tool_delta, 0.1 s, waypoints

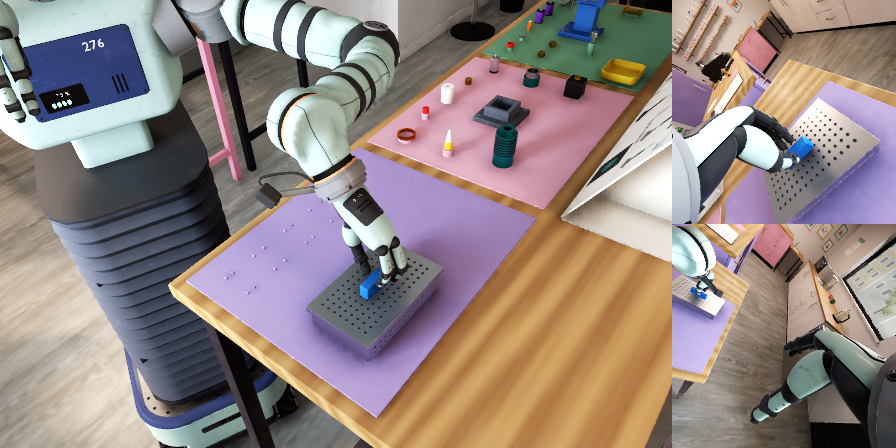R -352 249 519, 0 100 0, 43 0 -90, 81, tips 13 -10 103, 18 89 104, 3 89 105. L 7 503 458, 2 100 3, -74 0 68, 15, tips 12 -26 105, 18 -54 105, 3 -54 106. Base. Camera 571, -5 67 74, 100 8 0

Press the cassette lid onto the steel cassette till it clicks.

R500500500500500500500 L498504467499500500521t500513499i500487500m500488499 B500500500
